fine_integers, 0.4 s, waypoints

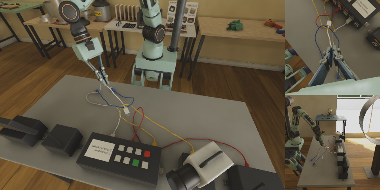R 426 -164 1012, 16 34 -93, 89 -46 -1, 3. Base. Camera 841 112 1398, -68 -15 -72, -22 98 0
42612,-16434,101176,-24735,-15066,-4748,313,0,0,0

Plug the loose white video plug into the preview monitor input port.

42291,-17024,101252,-24726,-15068,-4761,0,-47,46,0
